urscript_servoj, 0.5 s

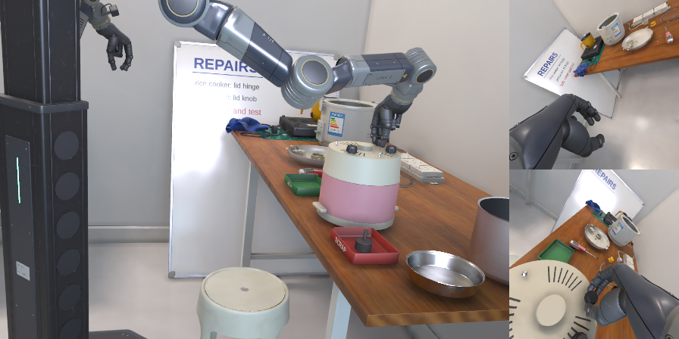R joints 61 65 -40 40 71 -85 -72, 529 -533 208, -1 0 -100, 80 60 0, 19, tips 15 29 124, 24 63 125, 6 63 125, -10 40 63, -21 39 57. L joints 60 33 -30 128 41 -115 -3, 386 310 313, 0 0 -100, -100 9 0, 23, tips 15 -28 124, 24 -66 126, 7 -66 125, -10 -40 66, -22 -39 60. Torso joints 638. Base. Camera -731 -883 460, 83 48 -28, 52 -85 9
servoj([1.0582, 1.1324, -0.7031, 0.6917, 1.2437, -1.4891, -1.2630]) # right
rq_move(205) # right
set_thumb([0.015, 0.029, 0.124]) # right
set_index([0.024, 0.063, 0.125]) # right
set_middle([0.006, 0.063, 0.125]) # right
set_ring([-0.010, 0.040, 0.063]) # right
set_little([-0.021, 0.039, 0.057]) # right
servoj([1.0480, 0.5821, -0.5243, 2.2257, 0.7089, -2.0141, -0.0538]) # left
rq_move(193) # left
set_thumb([0.015, -0.028, 0.124]) # left
set_index([0.024, -0.066, 0.126]) # left
set_middle([0.007, -0.066, 0.125]) # left
set_ring([-0.010, -0.040, 0.066]) # left
set_little([-0.022, -0.039, 0.060]) # left
set_torso([0.638])
set_base([0.000, 0.000, 0.0000])

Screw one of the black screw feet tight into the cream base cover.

servoj([1.1861, 0.8796, -0.7930, 1.2554, 0.7025, -1.2577, -0.1373]) # right
rq_move(245) # right
set_thumb([0.016, 0.047, 0.119]) # right
set_index([0.023, 0.053, 0.122]) # right
set_middle([0.006, 0.054, 0.122]) # right
set_ring([-0.010, 0.040, 0.059]) # right
set_little([-0.021, 0.040, 0.054]) # right
servoj([1.0490, 0.5796, -0.5252, 2.2259, 0.7074, -2.0126, -0.0558]) # left
set_little([-0.021, -0.039, 0.060]) # left
